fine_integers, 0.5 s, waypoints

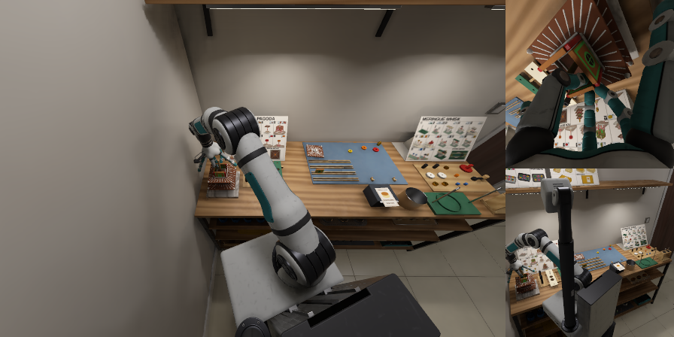R 655 129 1028, -13 -18 -98, 94 -34 -6, 15, tips 0 -16 146, 105 -34 136, 9 13 146, -9 13 147, -104 -34 137. Base. Camera 14 162 1761, 58 -22 -78, -35 -94 0
65480,12922,102755,24943,17560,-3202,1546,0,-1570,14617,10535,-3405,13566,927,1281,14640,-927,1265,14651,-10363,-3383,13688,0,0,0

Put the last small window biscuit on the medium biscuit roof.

65633,12927,104387,24942,17561,-3200,2067,0,-1755,14656,11345,-3698,12843,1080,1436,14642,-1066,1460,14643,-11169,-3616,13008,-6,-9,1
